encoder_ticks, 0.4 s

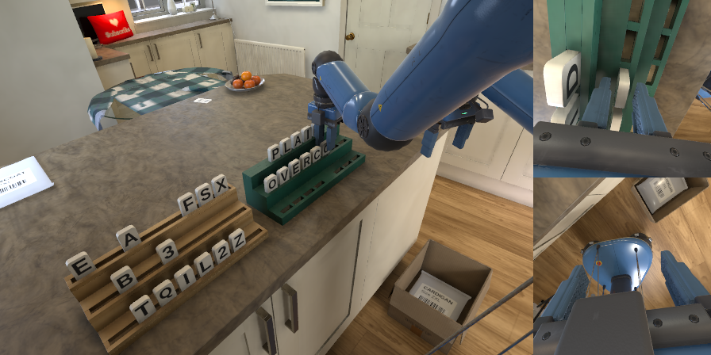R joints -15 5 111 0 -113 15, 446 -120 115, 4 1 -100, 0 -100 -1, 94. L joints -9 34 66 0 -99 125, 624 131 101, 0 0 -100, -90 -44 0, 30. Torso joints 838. Base. Camera -85 509 549, 79 -21 -57, -31 -95 -8
1882,2100,3314,2049,759,2214,94,1948,2430,2794,2049,919,3467,30,838,0,0,2048

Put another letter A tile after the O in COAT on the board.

1881,2100,3315,2048,758,2215,94,2001,2388,2967,2042,802,3412,30,838,0,0,2048
